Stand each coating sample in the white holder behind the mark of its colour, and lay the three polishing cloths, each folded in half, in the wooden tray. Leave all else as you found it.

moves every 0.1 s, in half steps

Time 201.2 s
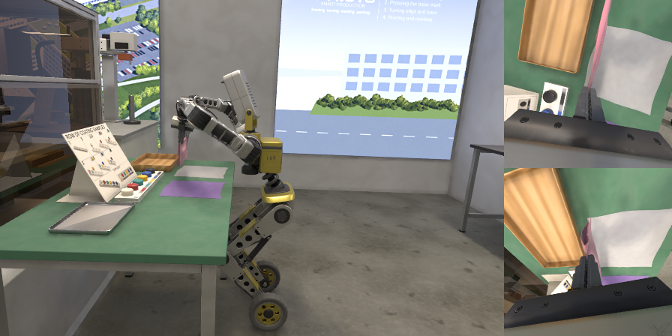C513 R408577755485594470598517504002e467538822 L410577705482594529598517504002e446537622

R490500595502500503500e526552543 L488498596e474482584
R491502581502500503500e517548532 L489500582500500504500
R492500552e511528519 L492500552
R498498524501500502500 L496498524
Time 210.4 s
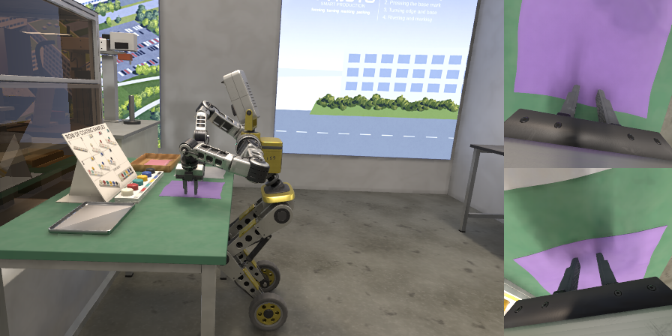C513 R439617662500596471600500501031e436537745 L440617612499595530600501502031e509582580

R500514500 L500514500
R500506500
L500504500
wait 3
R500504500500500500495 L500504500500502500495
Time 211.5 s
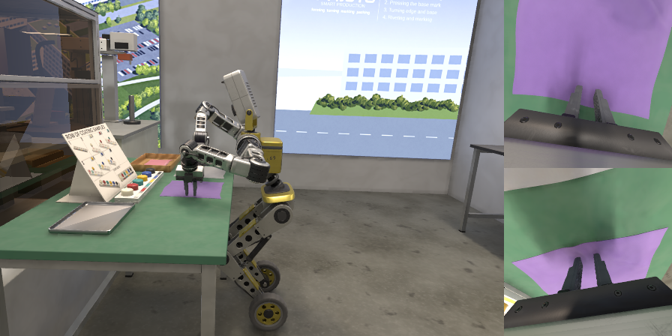C513 R439619662500596471600500500022e436538744 L440619612499595530600501501023e509582580

hold
R500504500500500500495 L499504498500500500495
hold
R500504500502498499496 L500504500500498500496
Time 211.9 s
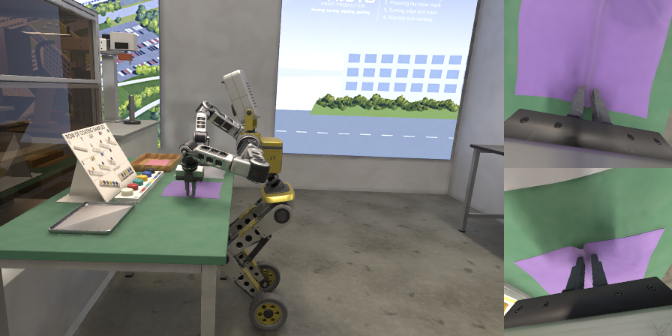C513 R439619662500596470600500500013e436538744 L440619612499595530600501501014e509582580

Re504496495
R500504500500500500497 L500504500500500500497
hold
R500504500500500500497 L499504498500500500497
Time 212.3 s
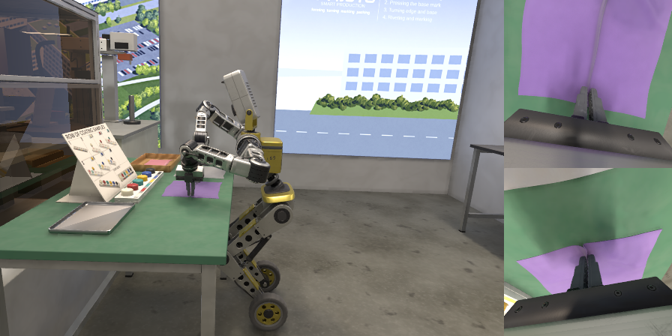C513 R439619662500596470600500501003e437537744 L440619612499595530600501501005e509582580

hold
hold
R500504500502500499500
hold
R500504500502500499505 L500504500499500498505
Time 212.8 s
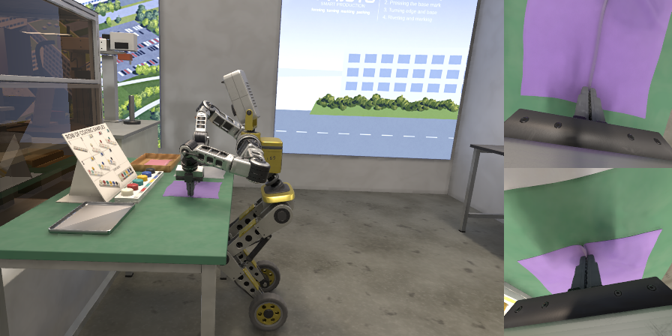C513 R439619662500596471600500501002e437537744 L440619612498595530600501501002e509582580

hold
R500504500500500500500
hold
hold
R500498500 L500498500
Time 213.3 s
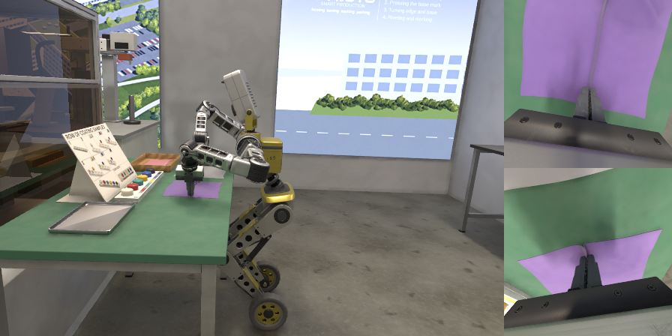C513 R439619662500596471600500501002e437537744 L440619612499596530600501501002e509582580

R500490500 L500490500
R502468499 L500470500
R502446499 L500446500
R498430501 L502428499
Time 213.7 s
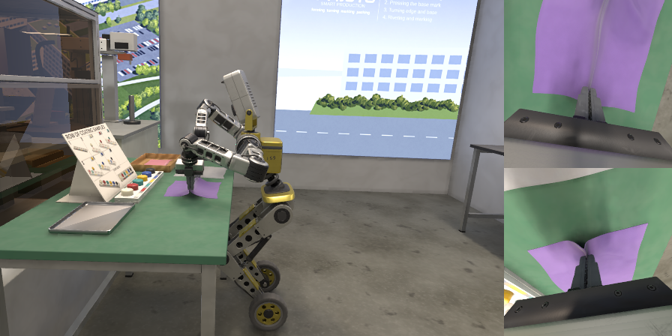C513 R439610662500596471600500501002e438535745 L440610612499596529600501501002e508581580

R498418501 L502420499
R500414500 L500416500
R499416503 L499416503
R497426514 L497426514500500500500
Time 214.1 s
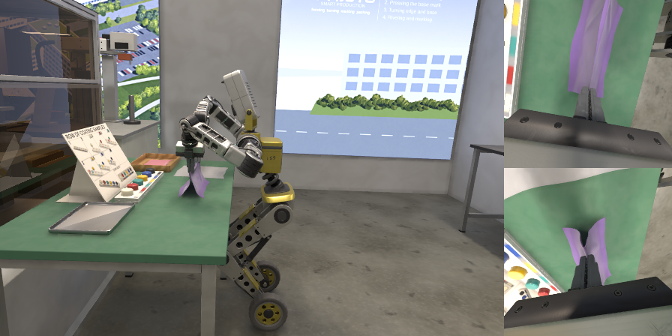C513 R439592662500596471600500501002e440530749 L440592612499596530600501501002e502576579

R493438530 L493438530501500502500
R483458557499500503500 L485458556499500503500
R476478580500498504500 L479476581500500504500
R473488594500498504500e504492591 L474488596500498504500e459460509
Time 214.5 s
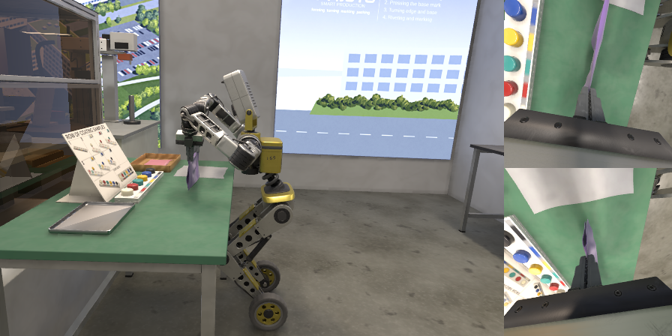C513 R436584674498595470600502502002e441527762 L437584624497596529600503501002e493569580

R472492599500500504500 L472494599500498504500e453456512
R471494602501500506500 L471494602501498506500e449454517
R469494603 L472496604501500506500e444452523
R471494602502498503500 L471494602501500506500e441450529
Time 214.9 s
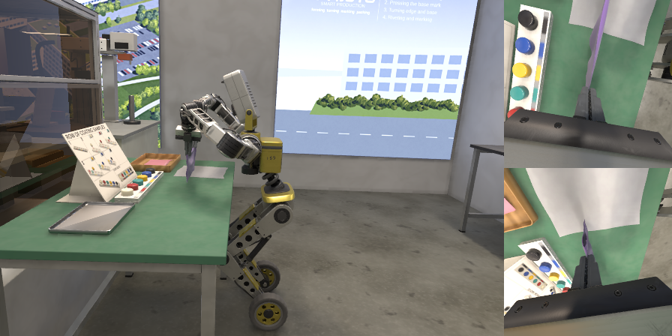C513 R429582696495595470600506502002e443527784 L431582646493595529600507502002e482559584

R471494602501498506500 L471494602501498506500e438450536
R471494602501500506500 L471494602501498506500e436450544
R471494602501500506500 L472494604501500506500e435450551
R471494602 L471494602501498506500e438452559
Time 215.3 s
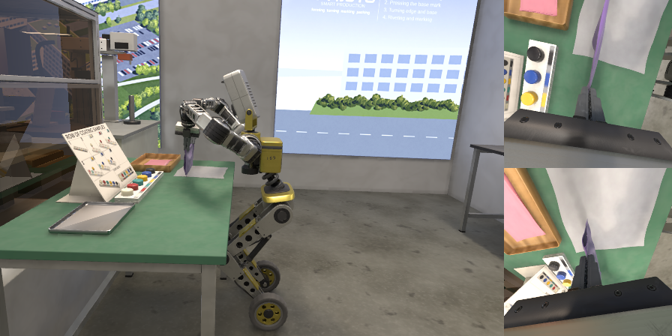C513 R422581721491595470599511503002e449533804 L424581671489595529599511503002e468547593

R470492600500498504500 L471494602501498506500e439456565
R470492600501498506500 L471494602501498506500e442458573
R473494601501500506500 L471494602501500506500e446462577
R473494601500500504500 L470494600501500506500e450468582
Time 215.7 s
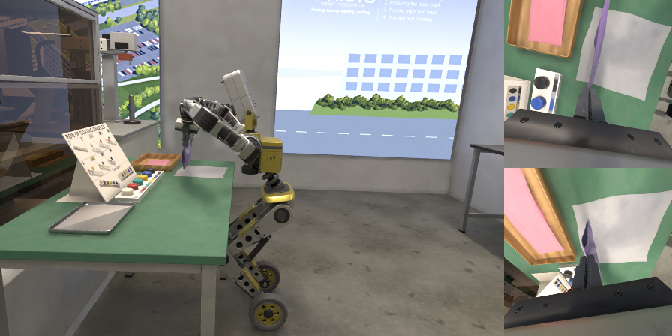C513 R416579743487594470599514504002e458542819 L418579693485595529599515504002e455538609

R471494602500500504500 L469494603500498507500e455470588
R470494600501500506500 L469494603500498507500e460474592
R472492599501498506500 L472492599501500506500e466478591
R474492588 L474494588501500506500e475486581
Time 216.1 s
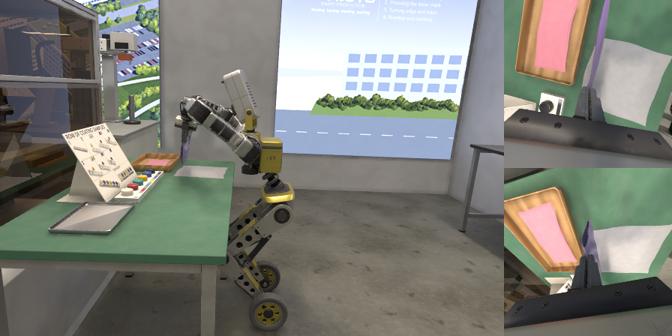C513 R409577765484594469598518505002e466551828 L412578715481594528598518504002e446532629

R479496574502500503500 L477496573501498506500e482492570
R486498546 L484498547e490496546
R492498521 L490498522
R497498507 L494498506
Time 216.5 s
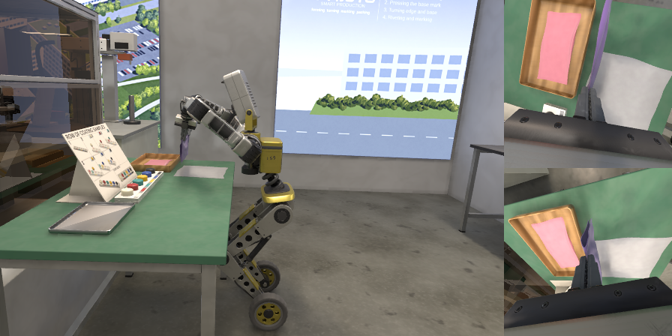C513 R407577774483594470598519505002e469554830 L409577724479593529598520505002e443531640

hold
hold
hold
hold
